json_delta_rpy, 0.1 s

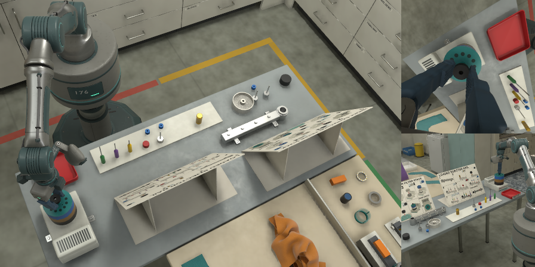R 710 -142 182, 0 1 -100, -85 52 0, 28. Base. Camera 1268 51 1444, -46 22 -86, 28 96 9

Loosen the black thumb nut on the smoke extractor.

{"arm": {"position": {"x": -0.1, "y": -3.2, "z": 0.1}, "rotation": {"roll": 0.0, "pitch": 0.1, "yaw": 12.8}, "grip": 0.00}}
